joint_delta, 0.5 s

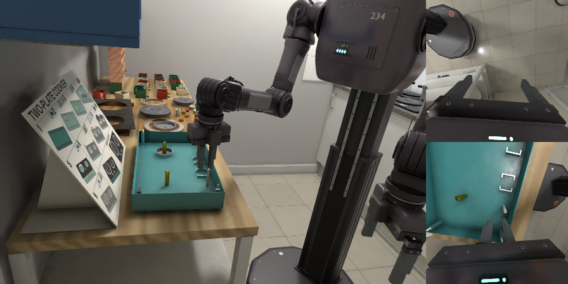R joints 18 -4 -4 89 -8 -106 -60, 532 -163 100, 0 0 -100, -96 28 0, 20. L joints 10 1 10 100 -1 -110 -55, 483 297 105, 0 0 -100, 71 71 0, 110. Torso joints 866. Base. Camera 1051 385 496, -64 -65 -40, -74 67 10

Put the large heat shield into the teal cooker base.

R441531692584468478379500 L501500499499500500500500 B500500500
